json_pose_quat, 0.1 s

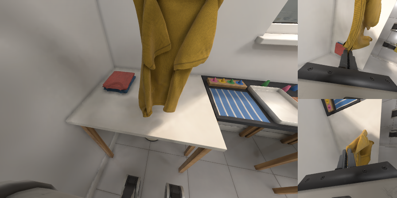R 411 -74 466, 48 2 -88, -88 1 -48, 4. L 414 83 466, 48 -2 -88, -88 1 -48, 3. Base. Camera 120 14 438, 70 12 -70, 17 -99 0
{"right": {"position": [0.411, -0.074, 0.466], "rotation": [0.182, -0.683, 0.688, -0.166], "gripper": 0.004}, "left": {"position": [0.414, 0.083, 0.466], "rotation": [0.169, -0.680, 0.690, -0.180], "gripper": 0.003}, "base": [0.000, 0.000, 0.000]}

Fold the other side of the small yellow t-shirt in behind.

{"right": {"position": [0.412, -0.074, 0.466], "gripper": 0.006}, "left": {"gripper": 0.000}, "base": [-0.047, 0.000, -0.001]}
